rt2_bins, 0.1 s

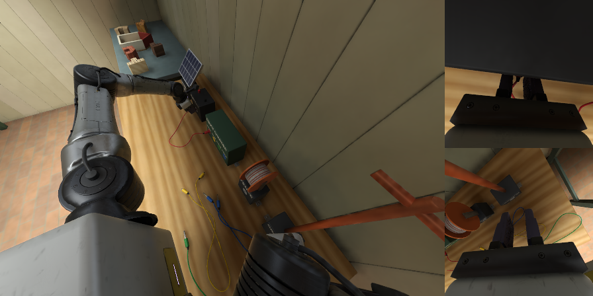R 296 -30 337, 43 -21 -88, -44 -90 0, 23. L 336 745 59, 39 0 -92, -1 -100 0, 20. Base. Head 63 57. Camera 192 62 680, 25 48 -84, 89 -45 0

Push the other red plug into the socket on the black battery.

0 128 128 128 128 128 128 193 128 128 128 128 128 128 191 128 128 128 128 128
